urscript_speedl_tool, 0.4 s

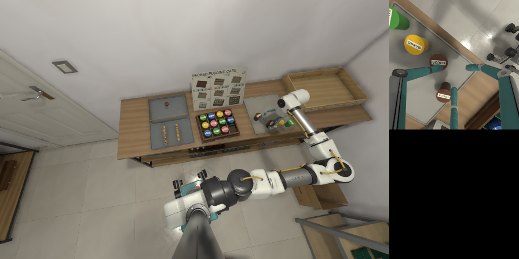R 536 876 432, 0 100 0, -96 0 -29, 60, tips 0 -36 199, 31 18 200, -32 18 200. Base. Camera 980, -1 92 40, 100 1 0

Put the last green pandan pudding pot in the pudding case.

speedl(in_tool([0.040, -0.234, 0.000, 0.00, 0.00, 0.03]), a=5)
rq_move(168)
set_thumb([0.000, 0.000, 0.000])
set_index([0.000, 0.000, 0.000])
set_middle([0.000, 0.000, 0.000])
set_base([0.000, 0.000, 0.000])
